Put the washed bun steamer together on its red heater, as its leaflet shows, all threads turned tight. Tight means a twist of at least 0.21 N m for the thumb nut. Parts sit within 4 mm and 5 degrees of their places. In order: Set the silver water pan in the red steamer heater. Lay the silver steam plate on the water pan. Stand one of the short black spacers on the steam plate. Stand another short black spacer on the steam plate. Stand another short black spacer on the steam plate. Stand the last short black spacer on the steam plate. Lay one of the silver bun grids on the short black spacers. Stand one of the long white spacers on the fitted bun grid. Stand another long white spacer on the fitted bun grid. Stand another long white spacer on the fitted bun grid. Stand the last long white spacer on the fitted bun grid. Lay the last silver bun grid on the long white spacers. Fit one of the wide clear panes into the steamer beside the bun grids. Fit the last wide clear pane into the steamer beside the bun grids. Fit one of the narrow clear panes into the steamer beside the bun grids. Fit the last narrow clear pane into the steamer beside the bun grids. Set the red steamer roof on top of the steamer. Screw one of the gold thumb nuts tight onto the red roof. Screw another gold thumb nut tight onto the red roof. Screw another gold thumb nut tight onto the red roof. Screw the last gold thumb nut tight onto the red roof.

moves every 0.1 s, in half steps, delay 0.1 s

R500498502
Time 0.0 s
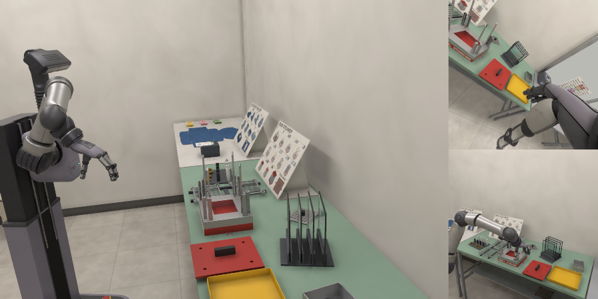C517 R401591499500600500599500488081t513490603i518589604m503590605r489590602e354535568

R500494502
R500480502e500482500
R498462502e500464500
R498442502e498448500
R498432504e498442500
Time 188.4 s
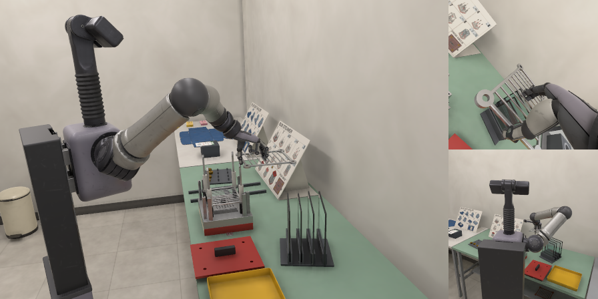C517 R514600544510600502598490517066t513502605i520580606m505580605r492536547e474533468

R471502540500456498500
R467502545500448498500
R465502547500446498500
R465502547502444500500
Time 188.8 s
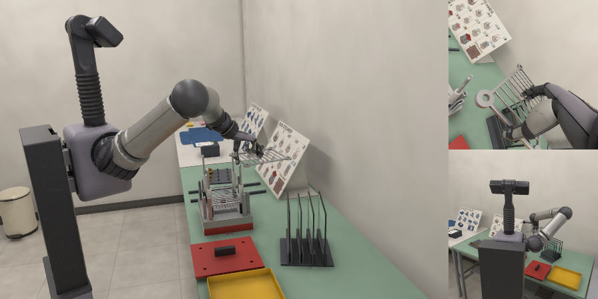C517 R510600550510599504590489542066t513502605i520580606m505580605r492536547e474534467

R465502549502444500500
R465502549502442500500e512518498
R465502549500444498500
R465502549500444498500
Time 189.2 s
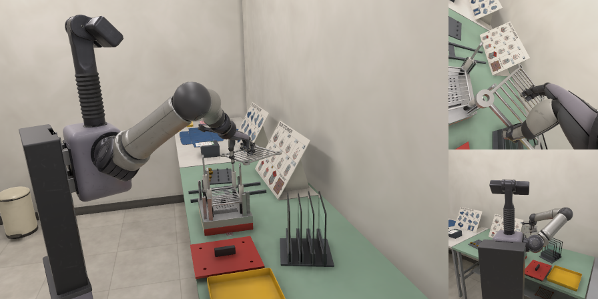C517 R505601558508599507573489568066t513502605i520580606m505580605r492536547e476536467

R465502549502444498500
R465502549502444498500
R465502549502442498500
R465502549502442498500
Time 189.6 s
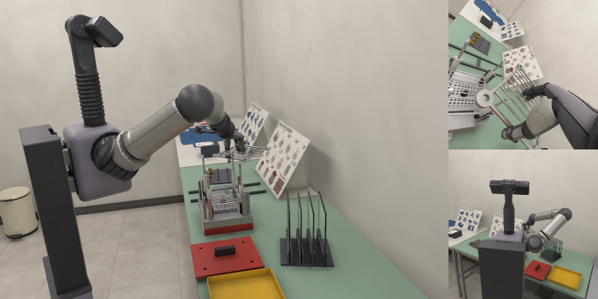C517 R499602565506599509549489587066t513501605i520580606m505580605r492536547e478537470

R465502549502442498500
R465502549502444498500t500526499m500485499
R465502549502444498500e532548523
R465502549502444498500e534554527
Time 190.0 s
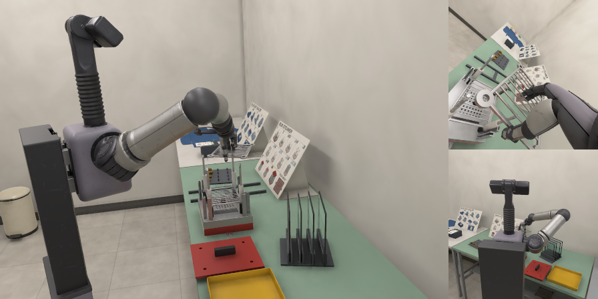C517 R495603572504599511523488597066t512501605i520580606m505580605r492536547e480540473

R467510547500442498500
R467520545500446498500
R473536534502458500500
R480546524502472500500
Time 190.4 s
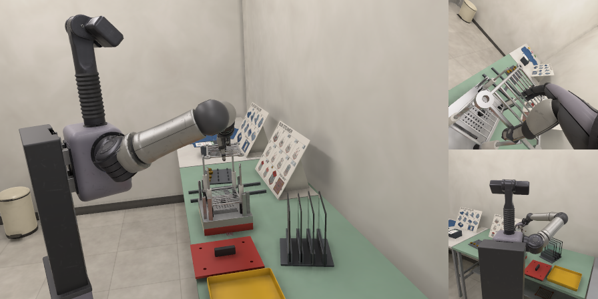C517 R489606580501599512491489599066t512501605i521580606m505580605r492536547e486550480

R490538512
R494524504
hold
Rt502527499
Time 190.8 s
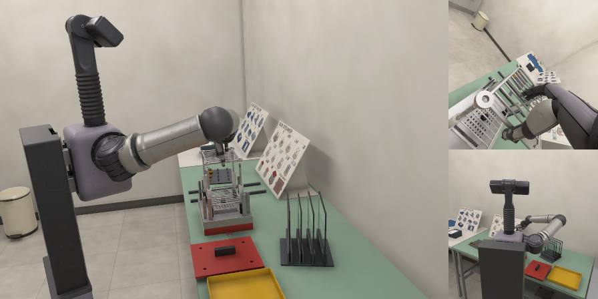C517 R488611581500599512485488598066t512501605i521580606m505580605r492536547e488553482

hold
hold
R498500502500502500500
R500504502500504500500
hold
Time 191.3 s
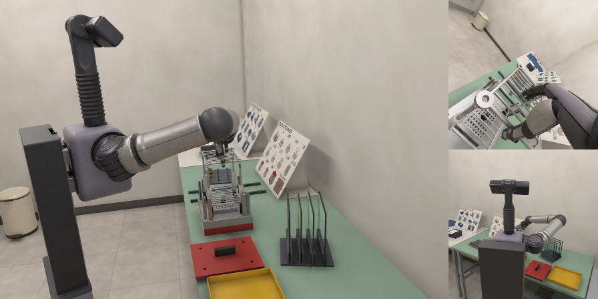C517 R488611581500599512485488598066t512501605i521580606m505580605r492536547e488553482

hold
Rt503527498i498487500
hold
hold
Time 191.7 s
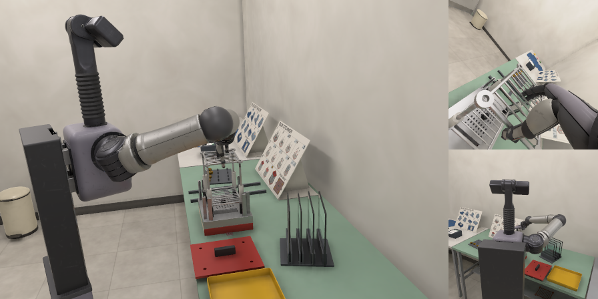C517 R488612581500599512486488598066t513502605i520580605m505580605r492536547e488553482

hold
hold
R496498500500498500500
R496498500500496500500
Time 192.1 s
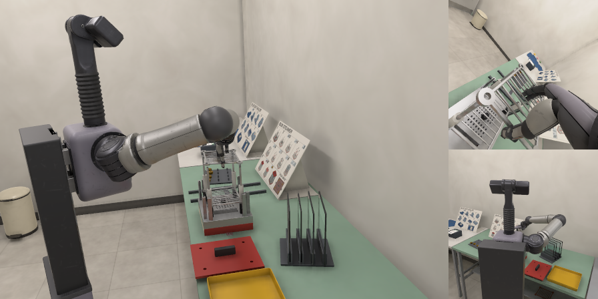C517 R488612581500599512486488598066t514502605i519580605m505580605r492536547e488553482

R496504500t500526499i500486501
R496508500
R496514500
R496514502
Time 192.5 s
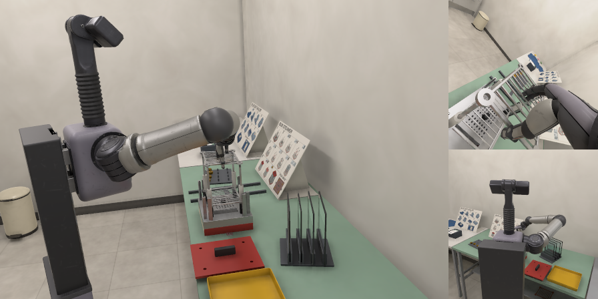C517 R488613581500599512485488598066t513501605i520580605m505580605r492536547e488554482

hold
R498504502
hold
hold
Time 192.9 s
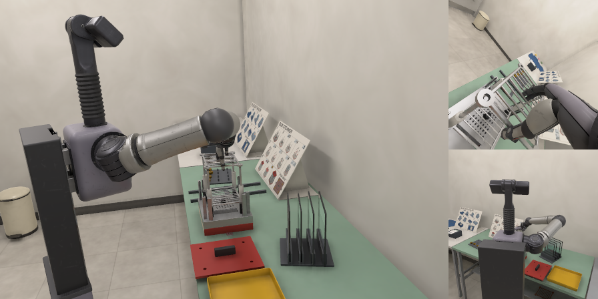C517 R488615581500599512485488598066t513501605i520580605m505580605r492536547e488555482

hold
R496508500500500496500
R496520500502500494500t500527498i499487501
R496536500
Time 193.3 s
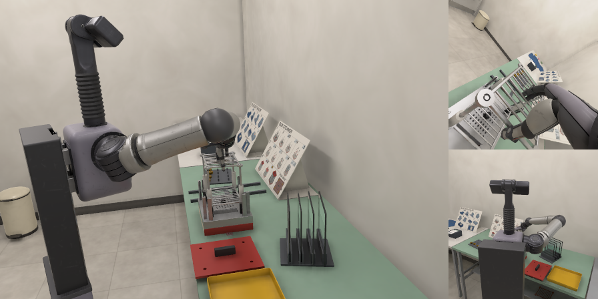C517 R488616581501599512484488598066t513501605i520580605m505580605r492536547e488555482

R498548500502500496500
R498562502e508526514
R498572502500500498500
R498568502
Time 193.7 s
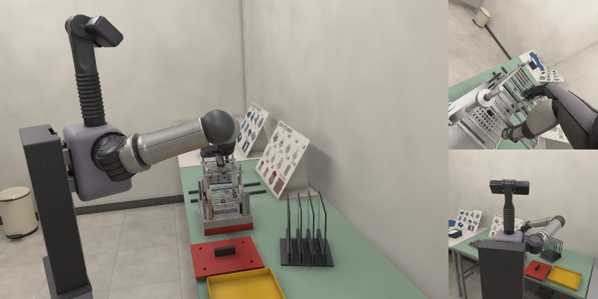C517 R488625581503599512484488598066t512502605i520580605m505580605r492536547e489557485

R498558500
R496546500
R496534500
R496522500
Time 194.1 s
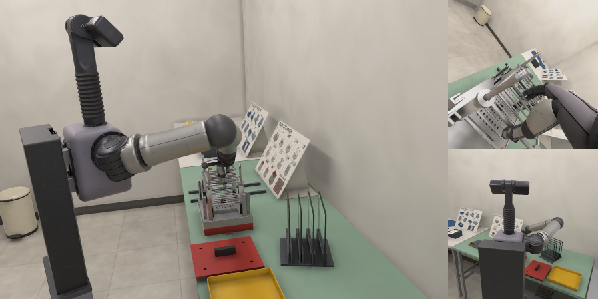C517 R488633581503599512484488598066t512502605i520580605m505580605r492536547e490560487

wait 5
Rt500513501i500493501m500492500
Rt499500500i500500501m500499500
Rt500499500i500501500m500501500
Rt500499500i500502500m500502500
